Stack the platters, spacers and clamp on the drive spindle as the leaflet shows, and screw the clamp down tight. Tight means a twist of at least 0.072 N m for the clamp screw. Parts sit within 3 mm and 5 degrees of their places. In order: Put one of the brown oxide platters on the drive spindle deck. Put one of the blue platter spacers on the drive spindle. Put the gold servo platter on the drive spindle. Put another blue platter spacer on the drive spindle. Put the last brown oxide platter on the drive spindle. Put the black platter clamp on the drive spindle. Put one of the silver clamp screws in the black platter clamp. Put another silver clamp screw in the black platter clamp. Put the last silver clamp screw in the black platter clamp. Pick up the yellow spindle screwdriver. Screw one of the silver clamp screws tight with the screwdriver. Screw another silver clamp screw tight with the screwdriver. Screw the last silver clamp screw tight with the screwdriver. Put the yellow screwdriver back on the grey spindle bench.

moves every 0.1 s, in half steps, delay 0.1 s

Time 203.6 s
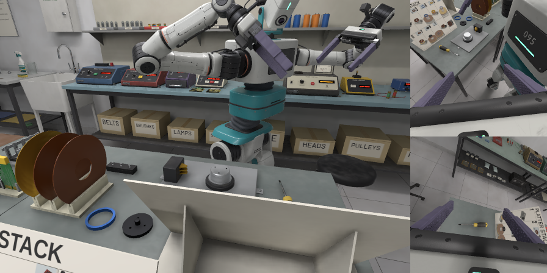C524 R554527415563567460473470408128e451520453 L622530478429566473456488589128e687533555

B500500423
B500500425
B500500428
B500500432
L500500500 B500500438
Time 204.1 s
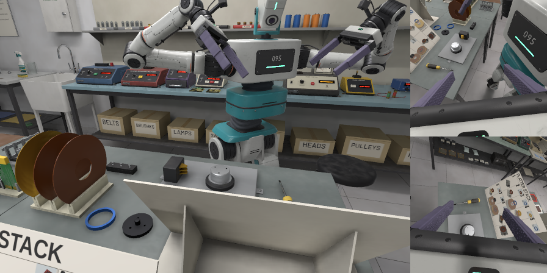C524 R521527421549567443448470420128e432520487 L603530461425566495483488598128e688533517

B500500445
B500500454
B500500463
B500500472
B500500482
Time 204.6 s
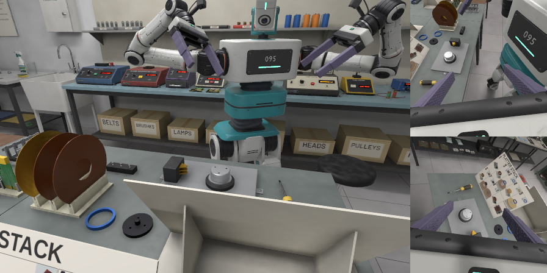C524 R501527430537567435434470431128e426520513 L589530454425566509502488599128e683533491

R501500499 B500500492
L503500500
R503500500
hold
R500500500
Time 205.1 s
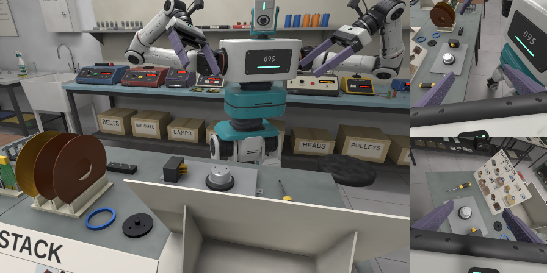C524 R499527431536567435433470432128e425520517 L588530454425566510504489599128e681533487

hold
hold
R495500483506502500500
R490500463513504499500
R482502437521508496500
R472506419527512494460
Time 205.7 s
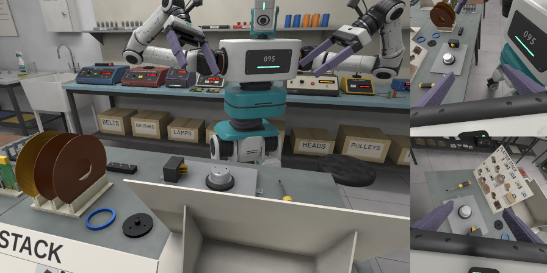C524 R497527426535571439431475432128e425519511 L588530454425566510504489599128e681533487

R460520414529516489460
R451534417526520486460
R442548431520524483500
R435560446515528483460
R426564463507530485460e491446586
